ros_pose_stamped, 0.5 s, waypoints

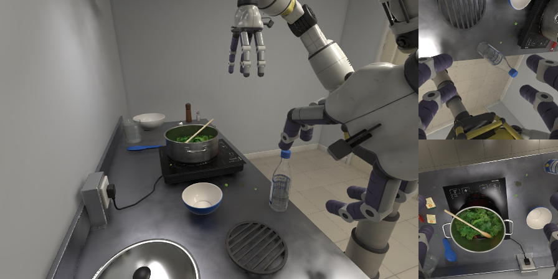R 649 -187 482, 0 0 -100, -16 99 0, 202, tips 29 -117 235, 29 116 235, -29 116 235, -29 -116 235. L 575 383 319, 5 -64 -77, 46 -67 58, 123, tips 29 76 235, 29 -72 235, -29 -72 235, -29 72 235. Camera 803 742 526, 0 -93 -37, -100 0 -1
right_pose: {position: {x: 0.6493, y: -0.1869, z: 0.4820}, orientation: {x: -0.079, y: 0.997, z: 0.001, w: 0.000}}
right_gripper: {position: 0.2017}
right_thumb: {thumb_x: 0.0295, thumb_y: -0.1166, thumb_z: 0.2347}
right_index: {index_x: 0.0295, index_y: 0.1163, index_z: 0.2347}
right_middle: {middle_x: -0.0295, middle_y: 0.1163, middle_z: 0.2347}
right_ring: {ring_x: -0.0295, ring_y: -0.1163, ring_z: 0.2347}
left_pose: {position: {x: 0.5747, y: 0.3826, z: 0.3187}, orientation: {x: 0.912, y: 0.232, z: -0.060, w: 0.333}}
left_gripper: {position: 0.1225}
left_thumb: {thumb_x: 0.0295, thumb_y: 0.0759, thumb_z: 0.2350}
left_index: {index_x: 0.0295, index_y: -0.0722, index_z: 0.2347}
left_middle: {middle_x: -0.0295, middle_y: -0.0720, middle_z: 0.2347}
left_ring: {ring_x: -0.0295, ring_y: 0.0722, ring_z: 0.2348}

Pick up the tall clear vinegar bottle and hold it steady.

right_pose: {position: {x: 0.6487, y: -0.1874, z: 0.4822}, orientation: {x: -0.079, y: 0.997, z: 0.000, w: 0.000}}
left_pose: {position: {x: 0.5497, y: 0.3289, z: 0.2499}, orientation: {x: 0.752, y: 0.380, z: -0.188, w: 0.505}}
left_gripper: {position: 0.1157}
left_thumb: {thumb_x: 0.0295, thumb_y: 0.0701, thumb_z: 0.2345}
left_index: {index_x: 0.0295, index_y: -0.0707, index_z: 0.2348}
left_middle: {middle_x: -0.0295, middle_y: -0.0705, middle_z: 0.2348}
left_ring: {ring_x: -0.0295, ring_y: 0.0706, ring_z: 0.2348}
